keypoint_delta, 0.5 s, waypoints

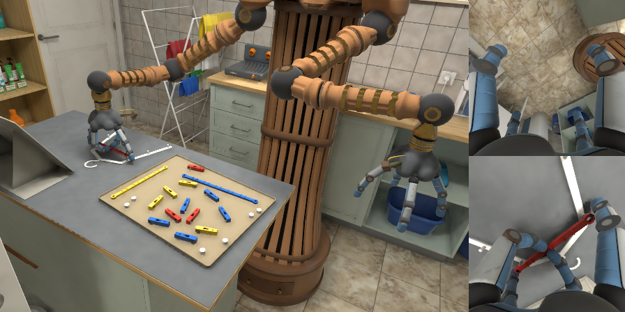R -470 675 1163, 1 100 0, -49 1 -87, 6, tips 0 -13 162, 116 0 177, 0 13 162, -115 0 177. L 502 554 737, 0 100 0, -95 0 32, 195, tips 0 110 179, 110 0 179, 0 -110 179, -110 0 179. Base. Camera 704, 3 50 86, 100 -6 0

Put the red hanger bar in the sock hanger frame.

R501504501495500494501499505t500507495i500500500m498490493r500500500 L500500500 B500500500
